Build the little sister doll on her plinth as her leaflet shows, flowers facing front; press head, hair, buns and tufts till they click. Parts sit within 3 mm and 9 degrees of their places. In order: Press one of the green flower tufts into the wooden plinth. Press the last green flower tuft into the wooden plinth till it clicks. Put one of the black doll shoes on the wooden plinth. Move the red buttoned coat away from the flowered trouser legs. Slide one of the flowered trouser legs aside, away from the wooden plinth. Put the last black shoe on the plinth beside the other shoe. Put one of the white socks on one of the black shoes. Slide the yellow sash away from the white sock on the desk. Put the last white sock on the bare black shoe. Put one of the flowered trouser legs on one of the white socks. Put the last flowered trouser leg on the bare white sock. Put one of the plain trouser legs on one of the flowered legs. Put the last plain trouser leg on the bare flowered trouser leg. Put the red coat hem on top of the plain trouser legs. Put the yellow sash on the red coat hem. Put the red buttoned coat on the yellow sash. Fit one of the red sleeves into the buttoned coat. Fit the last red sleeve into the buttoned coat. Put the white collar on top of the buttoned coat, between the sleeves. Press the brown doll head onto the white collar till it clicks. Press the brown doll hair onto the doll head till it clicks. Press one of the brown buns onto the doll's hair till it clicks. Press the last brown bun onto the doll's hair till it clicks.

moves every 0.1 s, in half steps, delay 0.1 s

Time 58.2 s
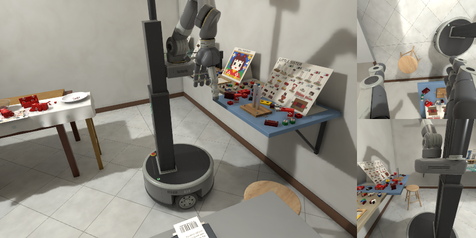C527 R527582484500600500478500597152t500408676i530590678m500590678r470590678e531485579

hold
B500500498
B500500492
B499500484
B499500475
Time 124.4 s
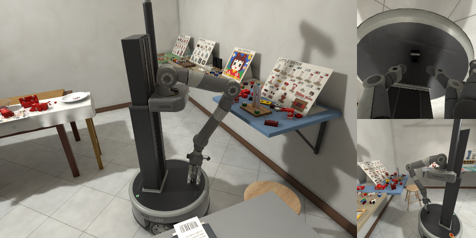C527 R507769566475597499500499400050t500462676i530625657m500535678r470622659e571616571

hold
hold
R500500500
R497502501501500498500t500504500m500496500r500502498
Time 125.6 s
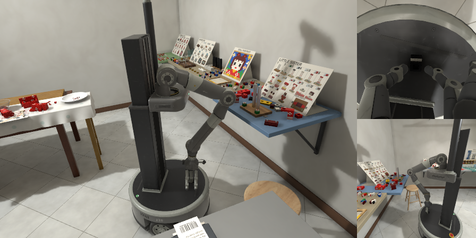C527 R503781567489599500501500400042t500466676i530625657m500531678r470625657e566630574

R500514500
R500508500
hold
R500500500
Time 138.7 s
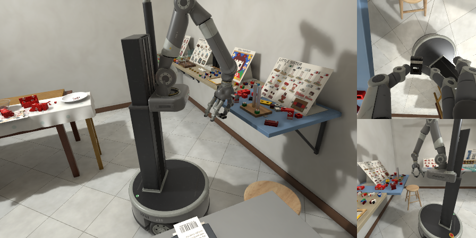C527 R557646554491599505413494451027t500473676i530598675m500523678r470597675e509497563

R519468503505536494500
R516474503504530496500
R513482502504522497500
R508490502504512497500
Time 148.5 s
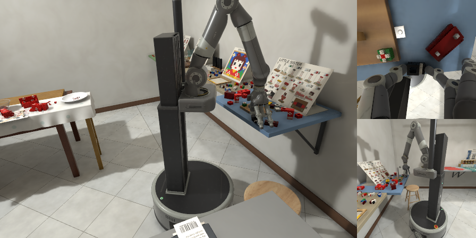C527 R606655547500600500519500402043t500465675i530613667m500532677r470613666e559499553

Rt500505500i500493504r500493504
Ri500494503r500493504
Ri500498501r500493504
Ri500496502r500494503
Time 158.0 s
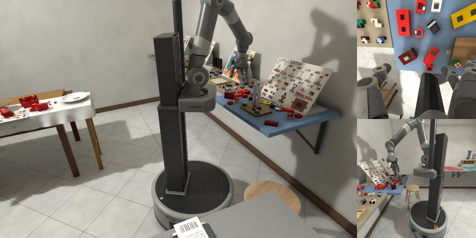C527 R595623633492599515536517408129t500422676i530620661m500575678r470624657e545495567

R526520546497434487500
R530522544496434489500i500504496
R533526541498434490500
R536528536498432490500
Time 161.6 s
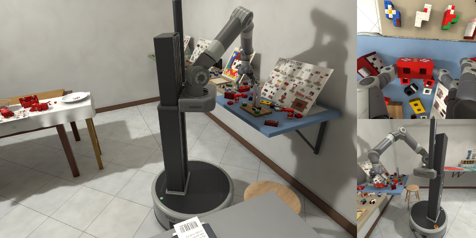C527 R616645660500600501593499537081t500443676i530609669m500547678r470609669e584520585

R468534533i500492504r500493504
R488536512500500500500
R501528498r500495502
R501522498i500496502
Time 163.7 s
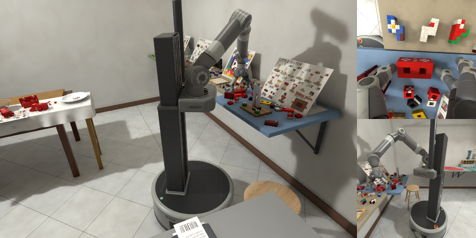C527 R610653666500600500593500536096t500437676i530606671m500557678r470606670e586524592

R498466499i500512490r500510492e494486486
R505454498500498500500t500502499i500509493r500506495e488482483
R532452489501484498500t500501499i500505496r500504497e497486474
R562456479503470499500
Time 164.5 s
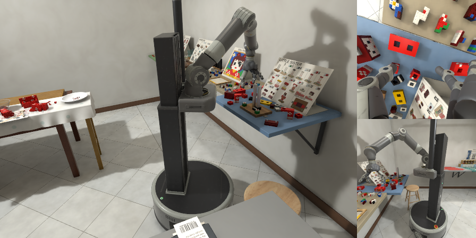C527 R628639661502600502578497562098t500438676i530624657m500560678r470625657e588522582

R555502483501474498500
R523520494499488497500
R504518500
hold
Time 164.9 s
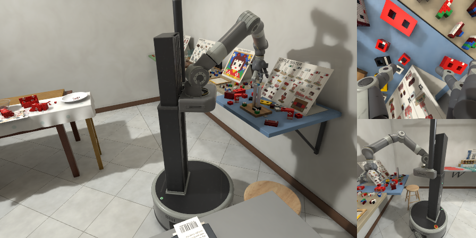C527 R640639657502600503563497578098t500438676i530625657m500560678r470625657e593527579

hold
hold
Rt500504500m500496500
Rt500512500m500488500
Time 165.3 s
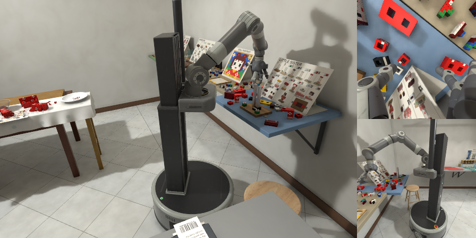C527 R640640657503600502563497578098t500438676i530625657m500560678r470625657e593527579

hold
Rt500509500m500488500
Rt500505500m500490500
Rt500509500m500495500
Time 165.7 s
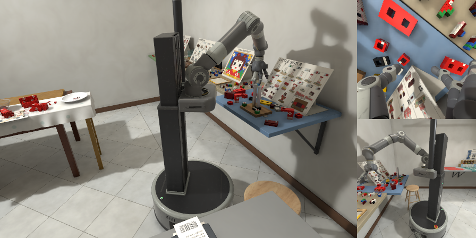C527 R640640657503600502563496578074t500449676i530625657m500546678r470625657e593527579

Rt500504500m500496500
Rt500505500
Rt500502500m500496500
Rt500509499i500496504m500486498r500498502
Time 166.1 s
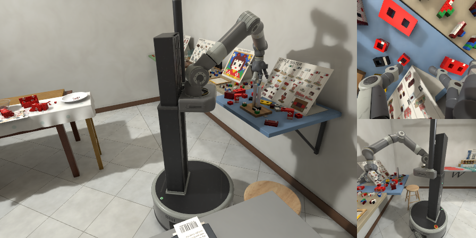C527 R640640657503600502563496578064t500454676i530625657m500542678r470625657e593527579

R500502500t500503499i500499500m500496499r500500499
R500512500t500501500i500501499m500503500
R498524499502500501500r500502498
R498532499i500505496r500503497
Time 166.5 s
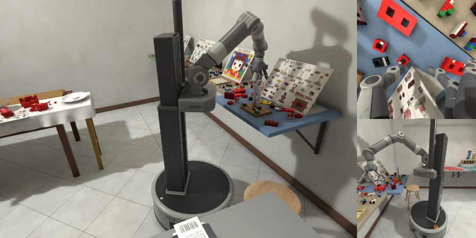C527 R640642657503600502563496578056t500458675i530621660m500537678r470621661e594527580

R500532500r500503497
R500526500i500502498r500505496
R500520500r500503497
R500514500
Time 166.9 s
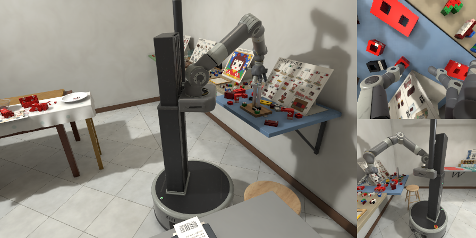C527 R640648657502600503563496578059t500457676i530625657m500540678r470621660e596530580

R500510500r500505496
R500508500r500503497
hold
Rr500505496
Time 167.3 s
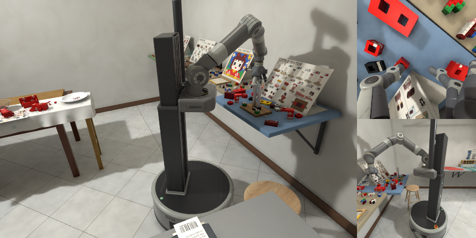C527 R640649657502600503563497578059t500457676i530625657m500540678r470621661e596531581

Rr500503497
hold
R500506504r500505496
R501506512r500503497
R504506520e507514508
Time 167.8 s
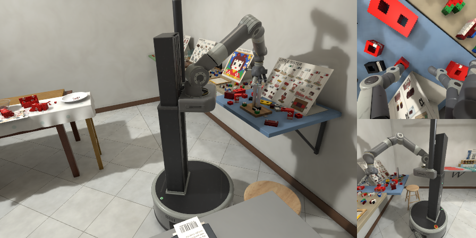C527 R640649658502600502563497578060t500457676i530625657m500540678r470621661e596532581

R503506526r500505496e509516513
R503506530t500501501r500503497
R504506533
R505506531t500502501r500505496
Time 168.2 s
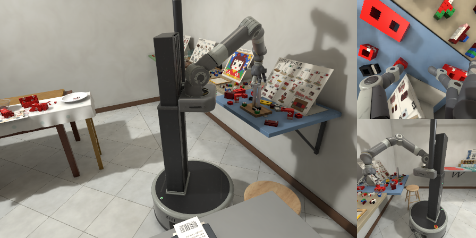C527 R641649664502600502563497578061t500456676i530625657m500540678r470620661e597534585

R505506531t500503500r500503497
R505508531
R504508533t500504500r500505496
R504506533r500505496
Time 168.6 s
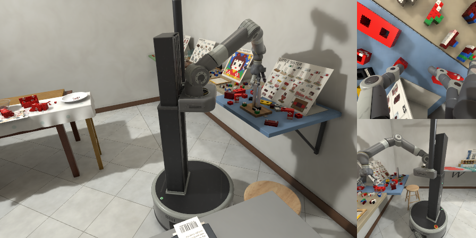C527 R642649670501600502563498578060t500456676i530625657m500540678r470619662e598538590

R504506533
R506506529t500503500r500503497
R504506529
R503508521
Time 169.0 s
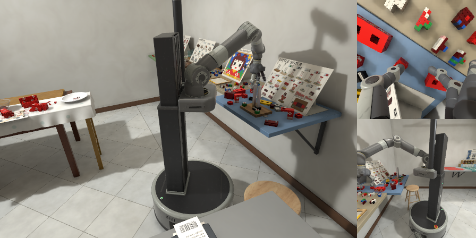C527 R643649677501600502563497578059t500457676i530625657m500540678r470624658e598541595

R502506514
hold
hold
R502500501
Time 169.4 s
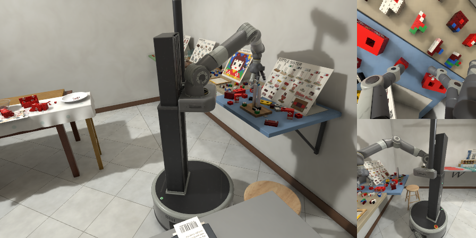C527 R643649679501600502563497578058t500458676i530625657m500540678r470625657e598543598

R502492501t500501500
R502478501
R500468500t500499500
R500468500t500498500
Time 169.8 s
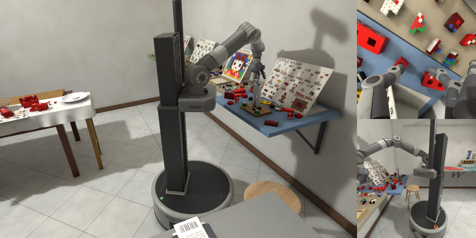C527 R643646680502600503563496578057t500459676i530625657m500540678r470625657e597542597

R501472498
R501482498
hold
R499500502
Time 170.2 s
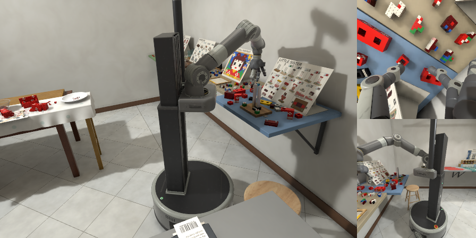C527 R643641679502600503563496578059t500458676i530625657m500540678r470625657e596539596

hold
R497500496
R492500480499498502500
R485500462500494504500e506484465
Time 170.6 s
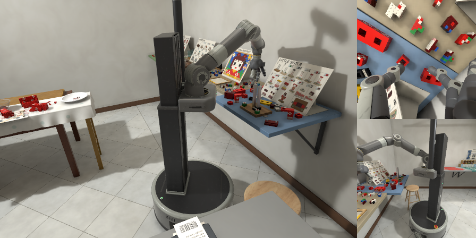C527 R643641679502600503563496578059t500458676i530625657m500540678r470625657e596539596

R476500437501490507500e506474443
R467502417500484509500e502464428
R461502407502478510500
R459502402502476510500
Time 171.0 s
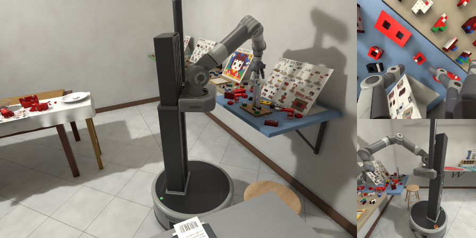C527 R637642664497600503555499584059t500458676i530625657m500540678r470625657e596533585

R461502398502474510500
R462502401501474507500
R465504404500484504500
R469506413500492504500e479474438
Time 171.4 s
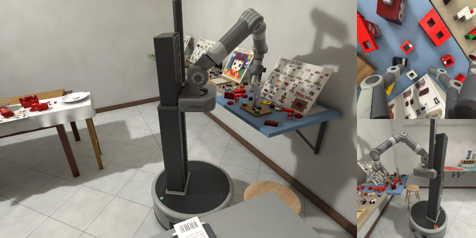C527 R628642642492600504538499592059t500458676i530625657m500540678r470625657e593524567

R481516444e493492461
R492526476e506508487
R497520496
hold
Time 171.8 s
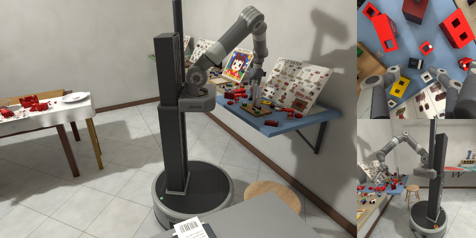C527 R624646632490599504536500593059t500458676i530625657m500540678r470625657e591521558

hold
R501512498
R501526498
R501530498
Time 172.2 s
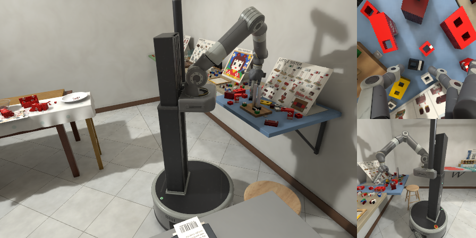C527 R624648632490599504536500593059t500458676i530625657m500540678r470625657e592522559

R501526498
R500522500
R499518502
R500514500
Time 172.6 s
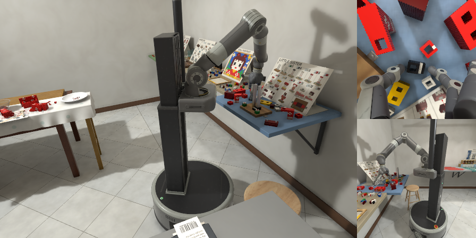C527 R624654632490599504536500593059t500458676i530625657m500540678r470625657e594525560

R501510498
hold
hold
R500502500t500509500m500492500
R500500500t500512500m500488500
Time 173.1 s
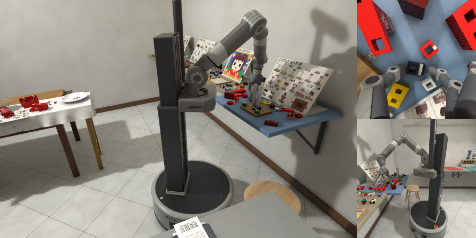C527 R624655632490599504536500593059t500458676i530625657m500540678r470625657e595526560

Rt500508500m500493500
Rt500504499i500498501m500495499r500498502
Rt500505499i500493506m500492498r500493506
Ri500493506r500493506
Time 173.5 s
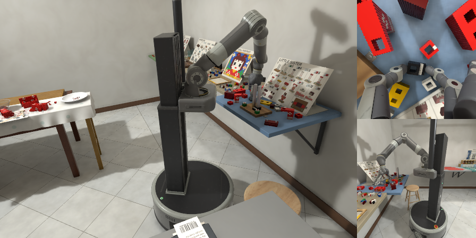C527 R624655632490599504536500593045t500465676i530624658m500533678r470624657e595526560

Rt500507498i500492506m500491498r500492506
Ri500492506r500492506
Ri500492506r500492506
Rt500506499i500492505m500491498r500492505
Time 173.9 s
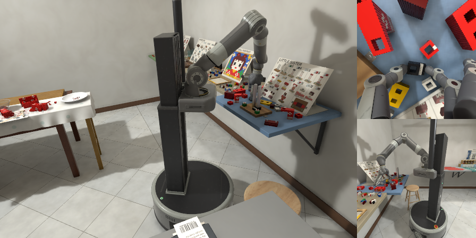C527 R624655632490599504536500593043t500465676i530614665m500532678r470615665e595526560

Ri500492505r500492505
Ri500492505r500492505
Ri500492505r500492505
Ri500493504r500493504
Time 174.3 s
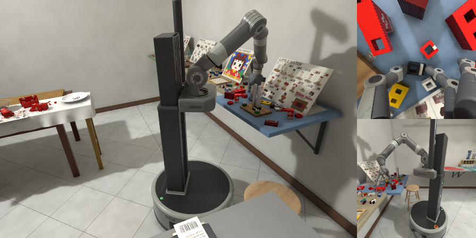C527 R624655632490599504536500593043t500466676i530605671m500532678r470605671e595526560

R498498499
R498496499
R500494500
R500490500i500498500r500498501
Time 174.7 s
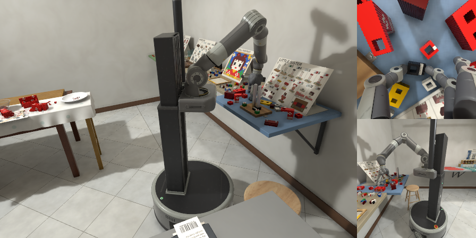C527 R624655632490599504536500593043t500465676i530599675m500532678r470599675e595525560

R500484500
R500478500i500498501
R500470500
R499464497500496500500
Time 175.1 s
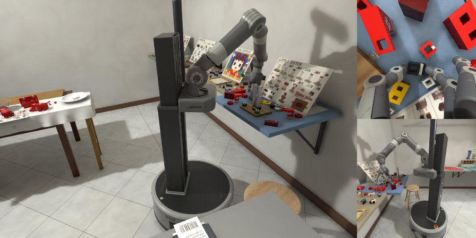C527 R624652632490599504536500593043t500465676i530596675m500532678r470597676e593524560

R495464482501474498500
R492466467502452496500
R488472461503438495500e480482459
R487476458503434495500e481486457
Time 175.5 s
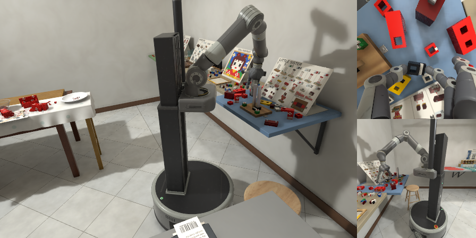C527 R623644628491600503518498598043t500465676i530596676m500532678r470597676e589519556

R488476456502434496500e479484461
R487472458500434496500e474482463
R485464459500432496500
R482456460499432497500
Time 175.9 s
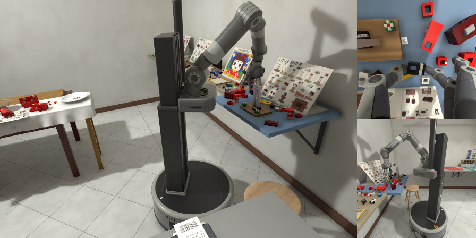C527 R621638619495600501467497594043t500465676i530596676m500532678r470597676e583515546

R481444462497434496500
R480436463497434496500
R481434462496434498500
R484436461495434497500e448478465
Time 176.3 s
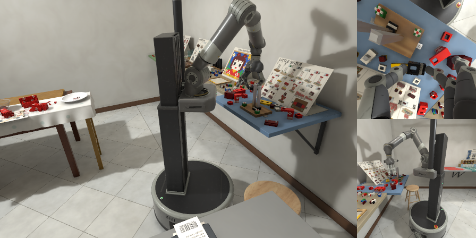C527 R616626611498600499424500565043t500465676i530596676m500532678r470597676e572509538

R486440460494434499500
R490446457494432499500
R493452456495434502500
R493456454495434502500
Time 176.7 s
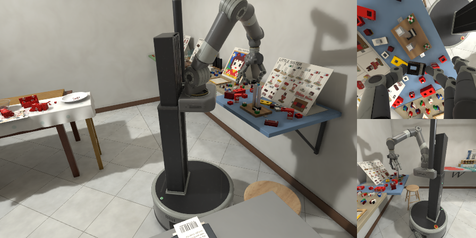C527 R613613601502600495402503519043t500466676i530596676m500532678r470597676e560505530

R496460454493434501500
R496466454492436503500
R498486463492448503500
R499508475495462502500e512524466
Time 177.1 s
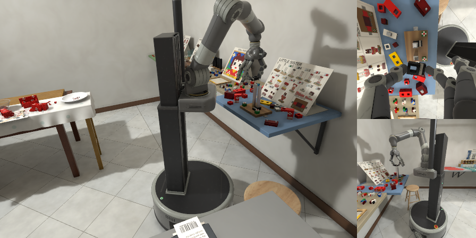C527 R612604591505600492405502468043t500466676i530596676m500532678r470597676e554506520

R499520488496480503500e522524473
R500522496499494502500
R500514500
hold
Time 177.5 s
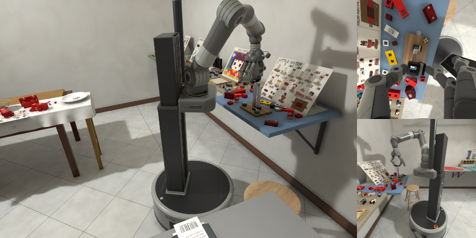C527 R612607587505599491413500451043t500466676i530596676m500532678r470597676e556510515

hold
hold
R500506500500502500500
R502512501500504500500
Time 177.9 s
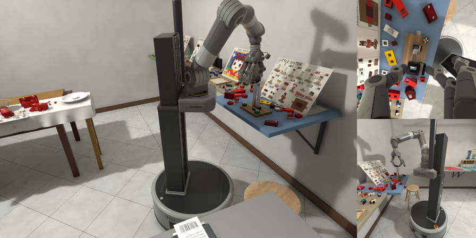C527 R612608587505599491413500452043t500466676i530596676m500532678r470597676e557510515

R502516501500504500500
R500520500
R498524499
R500528500
